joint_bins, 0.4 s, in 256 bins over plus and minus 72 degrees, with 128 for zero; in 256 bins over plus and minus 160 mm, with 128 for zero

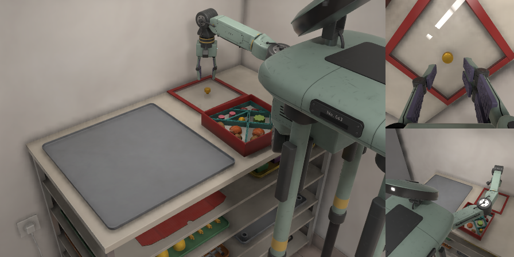R joints 44 102 -86 57 -83 100 -124, 853 -175 101, 0 0 -100, 67 74 0, 48. Torso joints 586. Base. Camera -382 793 868, 67 -49 -55, -59 -81 -1

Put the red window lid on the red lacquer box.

130 126 128 133 128 126 130 103 128 128 128 128
